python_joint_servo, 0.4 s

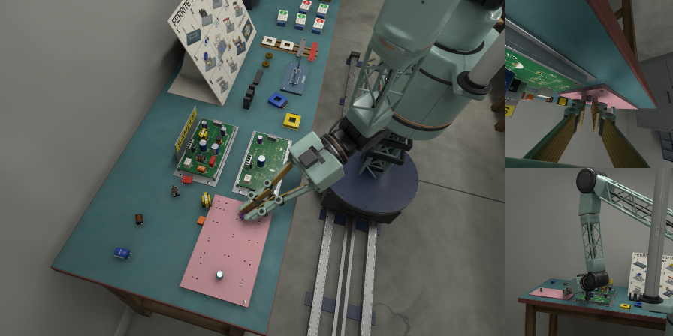R joints -64 62 133 16 -77 4, 467 688 34, 62 65 -45, -73 69 0, 14. Torso joints 158. Base. Camera 418 1045 772, 9 -54 -84, -96 -28 7
arm.servo_j([-1.116, 1.078, 2.313, 0.279, -1.349, 0.076])
arm.gripper.move(0.014)
torso.move(0.158)
base.move(0.000, 0.000, 0.000)

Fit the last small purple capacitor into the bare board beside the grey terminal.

arm.servo_j([-1.095, 0.978, 2.352, 0.248, -1.220, 0.051])
arm.gripper.move(0.000)
